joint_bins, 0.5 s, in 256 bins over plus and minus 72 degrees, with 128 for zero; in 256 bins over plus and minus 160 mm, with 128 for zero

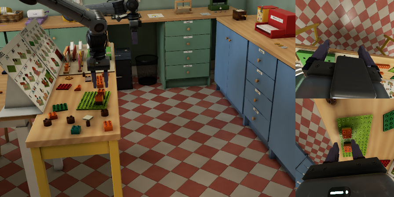R joints 23 72 -60 103 -57 -24 20, 312 -424 850, 0 0 -100, -100 2 0, 40. L joints 12 -2 -10 88 3 -100 7, 495 171 894, 0 0 -100, 0 -100 0, 94. Torso joints 554. Base. Camera 416 -1845 1389, 6 91 -40, 100 -9 -4

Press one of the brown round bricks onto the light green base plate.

128 129 126 97 138 147 81 116 128 128 128 128 128 128 128 255 128 128 128 128
